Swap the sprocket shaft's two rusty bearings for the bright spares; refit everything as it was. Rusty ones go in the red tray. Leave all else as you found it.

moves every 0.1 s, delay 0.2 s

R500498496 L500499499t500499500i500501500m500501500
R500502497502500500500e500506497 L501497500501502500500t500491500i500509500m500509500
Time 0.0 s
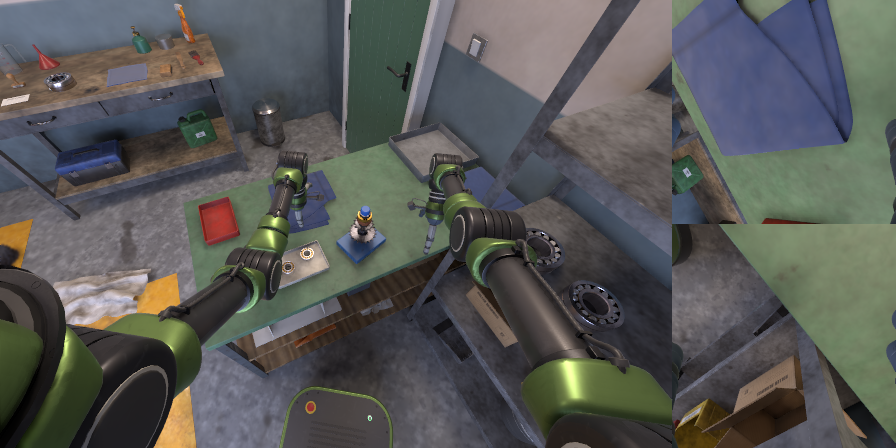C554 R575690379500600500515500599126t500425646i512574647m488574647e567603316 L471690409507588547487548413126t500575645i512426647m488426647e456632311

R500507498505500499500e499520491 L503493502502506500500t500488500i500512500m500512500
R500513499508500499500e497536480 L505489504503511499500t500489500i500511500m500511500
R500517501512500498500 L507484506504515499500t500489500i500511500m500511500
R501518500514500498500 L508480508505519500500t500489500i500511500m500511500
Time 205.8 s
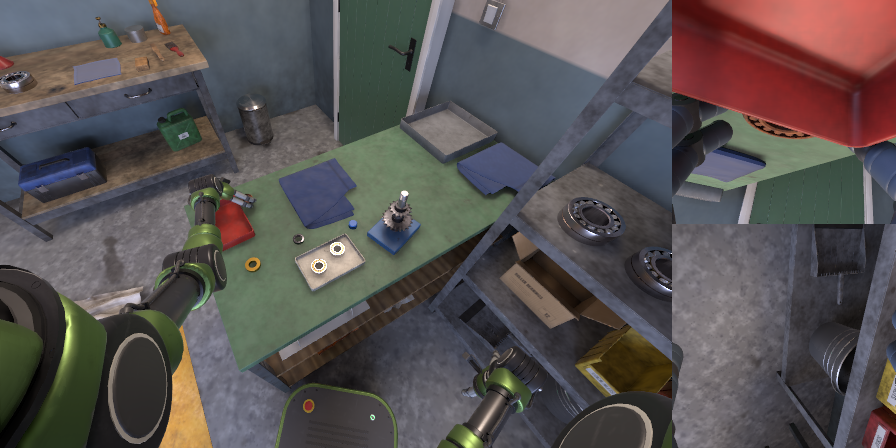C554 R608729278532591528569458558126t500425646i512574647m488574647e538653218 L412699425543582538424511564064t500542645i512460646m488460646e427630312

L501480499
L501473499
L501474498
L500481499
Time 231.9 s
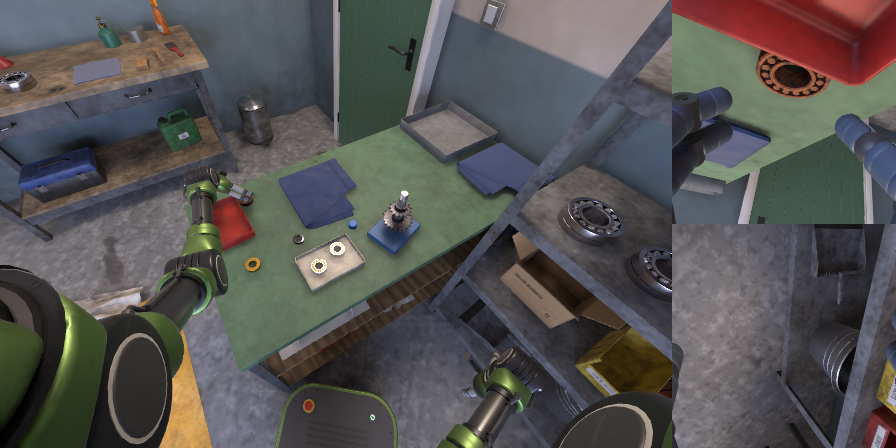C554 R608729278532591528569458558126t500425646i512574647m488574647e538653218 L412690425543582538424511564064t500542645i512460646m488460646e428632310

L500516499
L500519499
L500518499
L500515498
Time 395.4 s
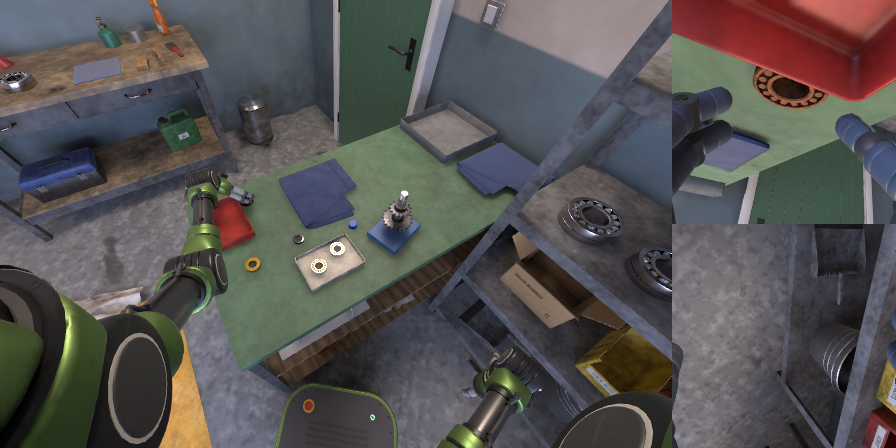C554 R608729278532591528569458558126t500425646i512574647m488574647e538653218 L412695425543582538424511564065t500542646i512460646m488460646e427631311

L501512499500500501500
hold
hold
L500500499
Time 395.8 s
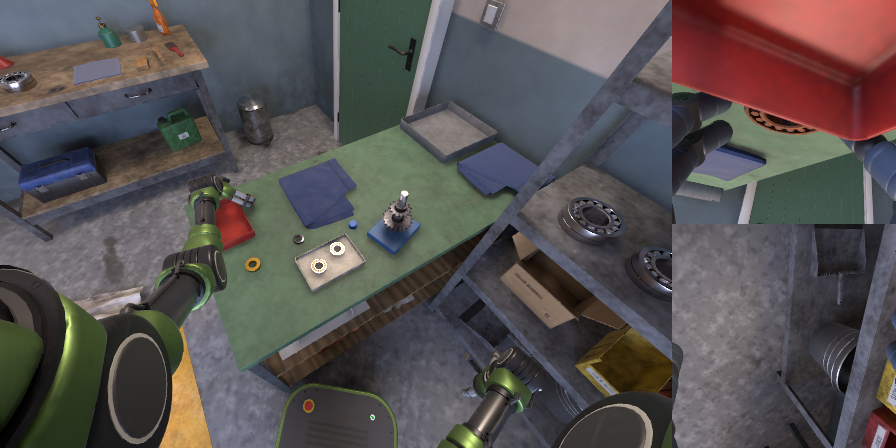C554 R608729278532591528569458558126t500425646i512574647m488574647e538653218 L412699425543582538424511564065t500542646i512460646m488460646e427630312

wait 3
L500491499
L500482499
L501476499
L501476498
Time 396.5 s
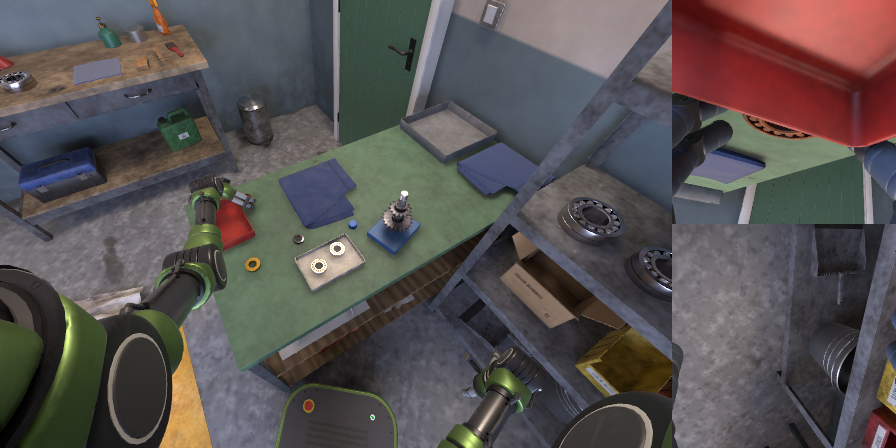C554 R608729278532591528569458558126t500425646i512574647m488574647e538653217 L412697425543582538424510564064t500542646i512460646m488460646e427630312

L501483498
hold
L500496499
hold
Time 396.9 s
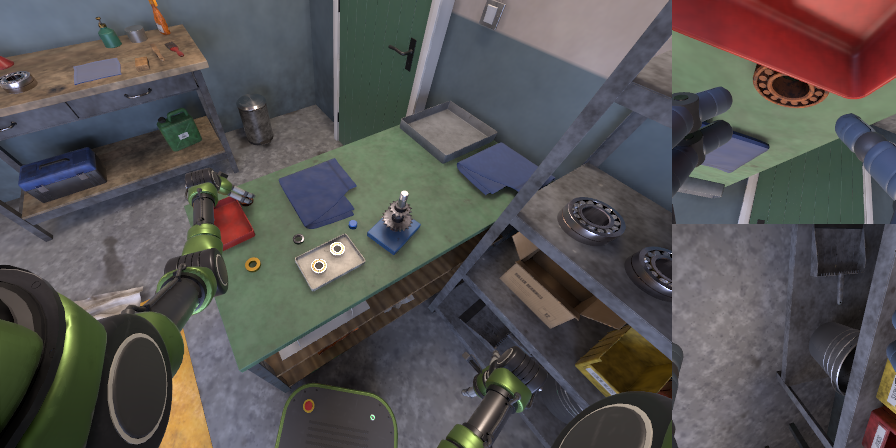C554 R608729278532591528569458558126t500425646i512574647m488574647e538653218 L412691425543582538424510564065t500542646i512460646m488460646e428632310

hold
L500505499
L500511499
L501516499
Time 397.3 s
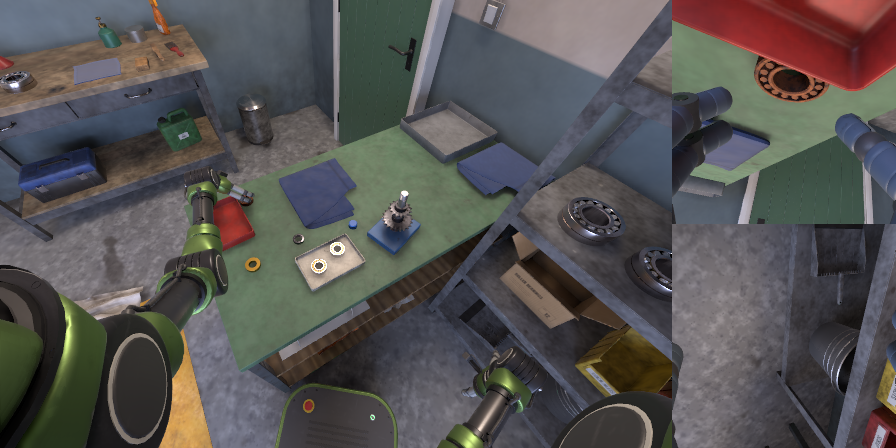C554 R608729278532591528569458558126t500425646i512574647m488574647e538653218 L412692425543582538424510564065t500542646i512460646m488460646e428631310

L501517499
L501515498
L500512498
hold
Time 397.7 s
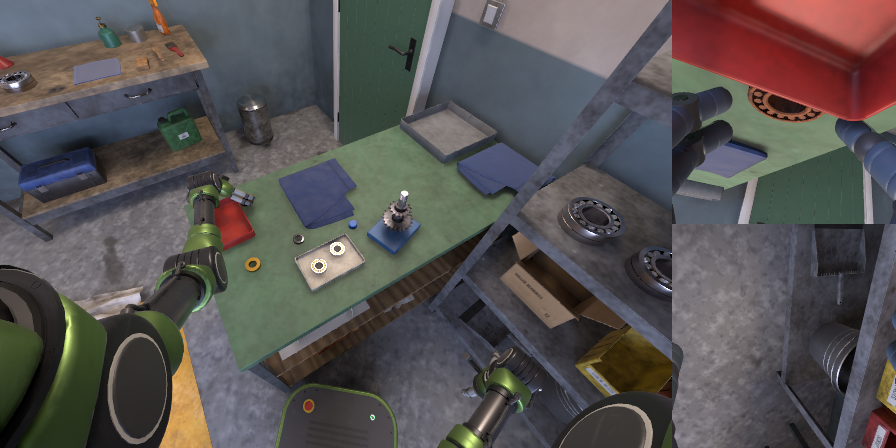C554 R608729278532591528569458558126t500425646i512574647m488574647e538653218 L412697425543582538424510564065t500542646i512460646m488460646e427630312

L500503499
hold
hold
L501499499
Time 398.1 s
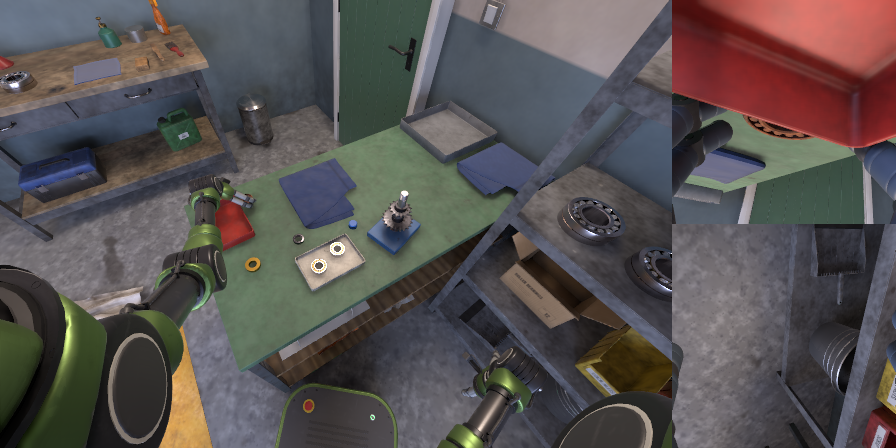C554 R608729278532591528569458558126t500425646i512574647m488574647e538653218 L412699425543582538424510564064t500542646i512460646m488460646e427630312

hold
L501494499
L501486499
L500479499
L500476499
L500479499
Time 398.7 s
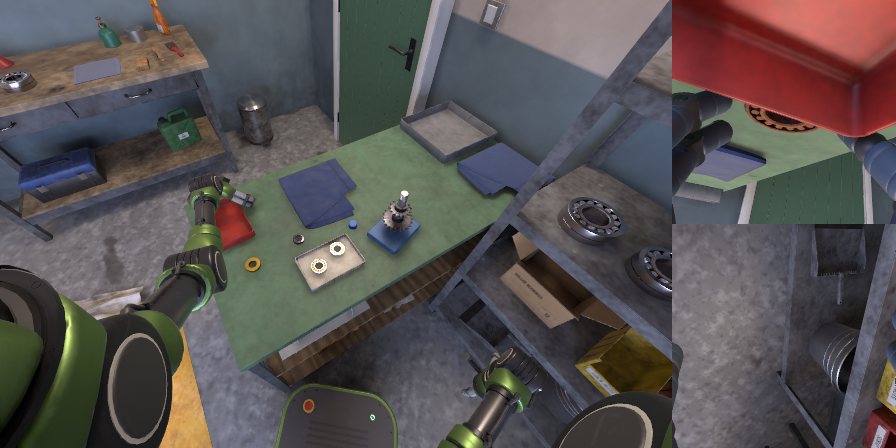C554 R608729278532591528569458558126t500425646i512574647m488574647e538653217 L412695424543582538424510564065t500542646i512460646m488460646e427631311

hold
hold
hold
hold
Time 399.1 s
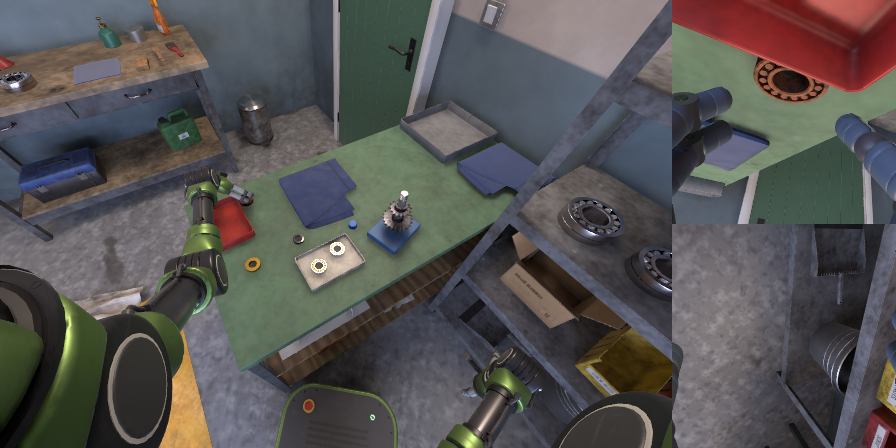C554 R608729278532591528569458558126t500425646i512574647m488574647e538653218 L412691425543582538424510564065t500542646i512460646m488460646e428631310

L501505499500500499500
L502511500
L502516500
L501516500
L501515499
